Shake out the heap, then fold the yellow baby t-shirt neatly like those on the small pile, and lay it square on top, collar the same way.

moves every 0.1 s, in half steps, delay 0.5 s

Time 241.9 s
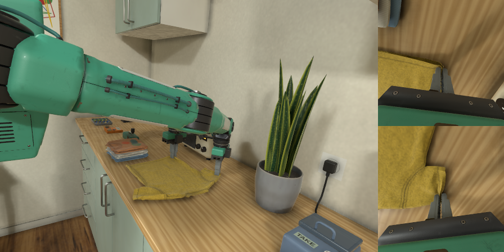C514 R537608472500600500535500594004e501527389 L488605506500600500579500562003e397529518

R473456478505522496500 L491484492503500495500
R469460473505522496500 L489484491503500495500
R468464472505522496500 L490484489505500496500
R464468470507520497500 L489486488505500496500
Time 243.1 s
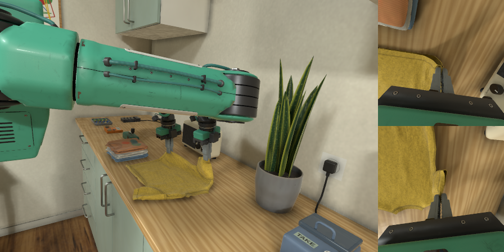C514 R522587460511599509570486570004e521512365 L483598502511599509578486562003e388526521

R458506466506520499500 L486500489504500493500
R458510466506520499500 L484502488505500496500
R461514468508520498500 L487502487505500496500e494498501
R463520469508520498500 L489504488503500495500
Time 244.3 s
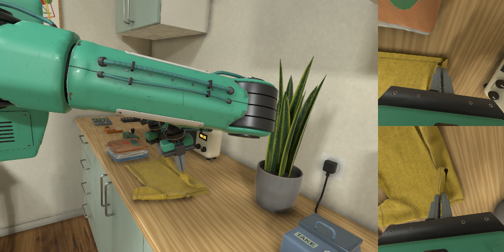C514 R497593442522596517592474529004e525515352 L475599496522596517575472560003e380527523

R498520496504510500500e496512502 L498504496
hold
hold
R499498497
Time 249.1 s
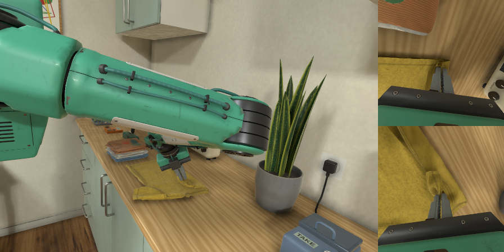C514 R500600444538588529591458509004e524523351 L477603497527594521574466558003e379530523

R532464525488484507500 L510488504
R535472527490486505500 L508490505
R538482526491486504500 L507492504
R543492530491486504500 L507494504
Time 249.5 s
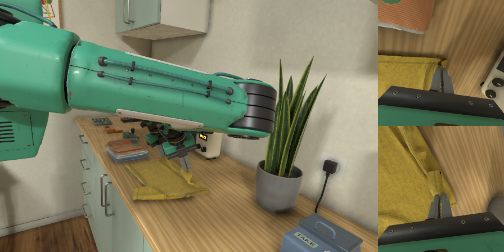C514 R504591447532591525590463522004e525516352 L478601498527594521574466558003e379529523

R548498533492488505500 L508494503e512492500
R546500532495490504500 L508494503
R534502524496492502500 L504496500
R514502509501496498500e495498516
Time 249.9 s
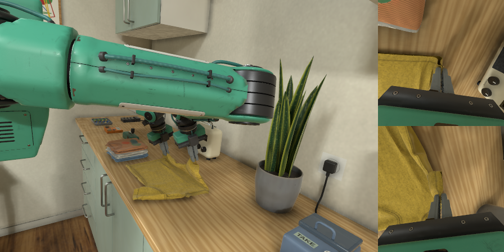C514 R511585452525595520589469535004e525510355 L480599499527594521574466558003e380528523

R493502493506502494500 L498498496501500498500
R476504478512508489500 L493500493503500495500
R464506467516514486500 L489500491504500493500
R455508462520516484500 L489502491505500492500
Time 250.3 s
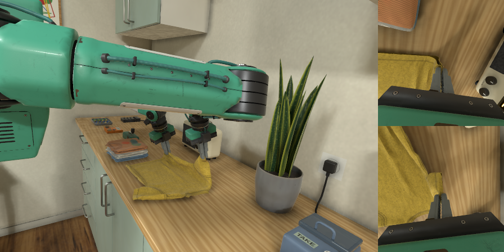C514 R520585459521596516586474544004e523509360 L481598500527594521574466558003e382527523

R454510464522516483500 L489504491507500493500
R458514466521516485500 L489504491506500494500
R463518469520514487500 L491504492505500496500
R466526471519514488500 L493504493503500495500
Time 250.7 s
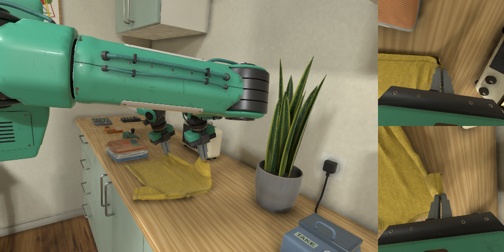C514 R518586458526594521586467540004e523509359 L480598500529593522573464557003e381527523

R468534472519512488500 L493506493503500495500
R471536475519512488500 L493506493504500493500
R475538477516510489500 L493508493506500494500
R477536481515508491500 L494508494505500496500
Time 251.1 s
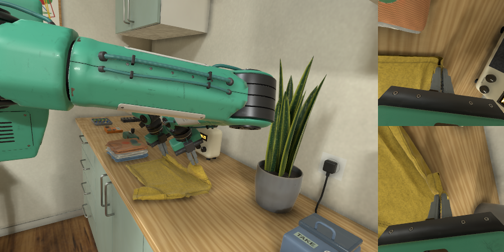C514 R509588451539587531585453524004e525511354 L478599498533591526571458556003e378528523

R481532485515506491500 L496506495503500495500
R486526489512506493500 L498504496
R491516492508504495500 L498502496502500497500
L498500496
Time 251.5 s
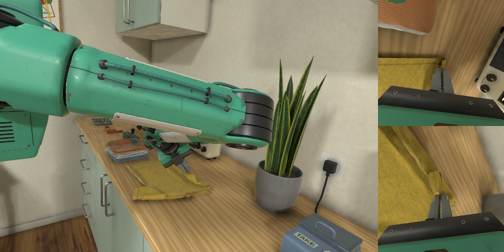C514 R503596446549578539582444509004e524520351 L477601497537589528570454555003e376529523

hold
R499498497
R499500497
hold
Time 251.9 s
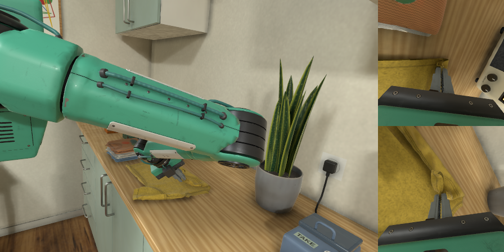C514 R499602443555571543579439500004e522529350 L476603497539587530568451554003e375531523

hold
hold
R499498497500500500516 L499498497500500500517
hold
hold
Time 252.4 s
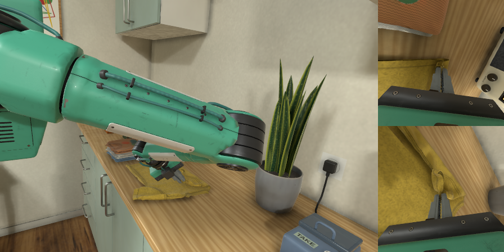C514 R499603443556571544579438499004e522531350 L476603497540587530568450554003e375531523

hold
hold
hold
hold
hold
